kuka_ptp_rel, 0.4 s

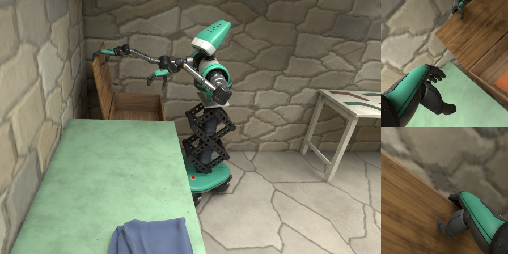R joints 84 6 -34 45 12 -46 26, 830 -131 1126, 56 1 -83, 83 0 56, 36, tips 16 28 122, 21 81 125, 4 77 124, -12 81 122, -28 100 105. L joints 77 87 -45 136 78 -67 38, 440 236 1105, 21 -5 -98, -94 25 -22, 74, tips 15 -2 124, 21 -91 125, 4 -91 125, -13 -93 121, -27 -90 109. Torso joints 241. Base. Camera 613 1967 1750, -21 -86 -47, -98 18 11

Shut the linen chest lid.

R: PTP_REL {A1 -0.54, A2 1.54, A3 -1.76, A4 2.98, A5 1.51, A6 -2.45, A7 1.21}
R: SET_thumb({thumb_x -1.3, thumb_y -18.9, thumb_z 5.0})
R: SET_index({index_x 0.2, index_y 8.7, index_z 0.9})
R: SET_middle({middle_x 0.0, middle_y 1.7, middle_z 0.7})
R: SET_ring({ring_x 0.0, ring_y -6.8, ring_z 0.0})
R: SET_little({little_x 0.2, little_y -1.0, little_z 0.8})
L: PTP_REL {A1 -0.21, A2 0.10, A3 -0.18, A4 0.07, A5 -0.20, A6 0.25, A7 0.06}
L: GRIP(74.3)
SET_torso({t1 1.4})
